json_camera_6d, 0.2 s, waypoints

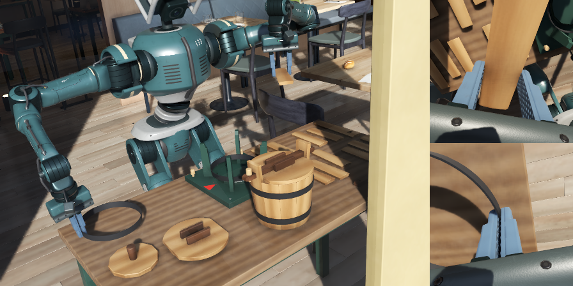R -372 247 1308, 19 87 46, -79 41 -45, 2. L 216 -233 1530, 11 90 41, -99 11 4, 40. Base. Camera 756, -11 -91 -41
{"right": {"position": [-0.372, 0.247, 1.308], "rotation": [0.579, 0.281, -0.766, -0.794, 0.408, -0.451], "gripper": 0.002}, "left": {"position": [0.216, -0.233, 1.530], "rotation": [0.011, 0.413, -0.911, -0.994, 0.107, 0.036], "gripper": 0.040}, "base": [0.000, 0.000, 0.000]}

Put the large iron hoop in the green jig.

{"right": {"position": [-0.348, 0.190, 1.305], "rotation": [0.584, 0.266, -0.767, -0.787, 0.417, -0.455], "gripper": 0.000}, "left": {"position": [0.216, -0.234, 1.530], "rotation": [0.011, 0.412, -0.911, -0.994, 0.107, 0.036], "gripper": 0.001}, "base": [0.000, 0.000, 0.000]}
